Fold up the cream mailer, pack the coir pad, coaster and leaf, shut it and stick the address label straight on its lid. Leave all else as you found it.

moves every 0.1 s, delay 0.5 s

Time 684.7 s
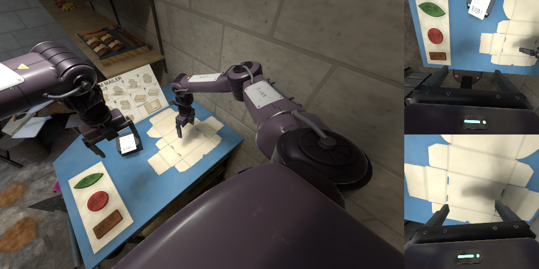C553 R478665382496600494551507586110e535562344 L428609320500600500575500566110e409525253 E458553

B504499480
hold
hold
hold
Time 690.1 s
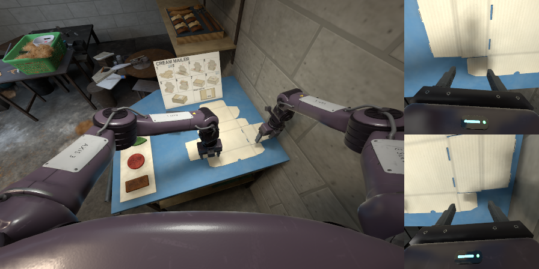C556 R584678358493600498595507530070e594568295 L509680333507600501598493516060e444578304 E500556

R494501496 L503502500
R493500496 L505500500
R494500496 L504500500
R494499495500501501500 L500500499500501499500
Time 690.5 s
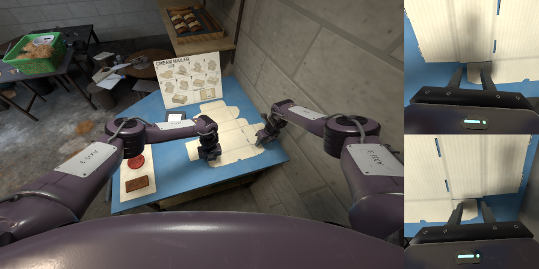C556 R583689357494600498595507530042e587576297 L510689334507600501598493516042e449583301 E500556

R493499492 L497500498
R490500487499502501500 L492500495500502499500
R486500481499503501500 L486500493500502499500
R482500475499505501500 L482500490500503499500
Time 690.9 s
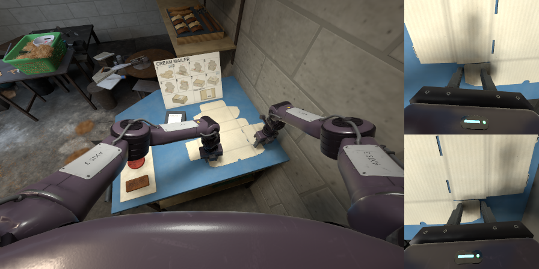C556 R582689357494600498595506530042e587576297 L512689334506600501598494516043e451583301 E500556

R479500472499506501500 L480500489500503499500
R478500470500506501500 L478500488500504500500e480497501
R477500469500506501500 L477500487500504500500e478496501
R475500467499507501500e512500490 L476500487500504499500e476497499
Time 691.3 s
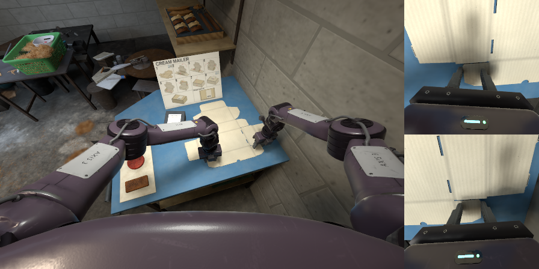C556 R579689353494600499596506527043e592575294 L508689333506600500599494514042e446583301 E500556

R474500466499507502500e509501491 L475500487500505499500e476497498
R473500466500507501500e508503491 L474500487500505499500e477496497
R473500465499507501500 L475500487500505500500
R473500467499507502500 L476500488500505500500
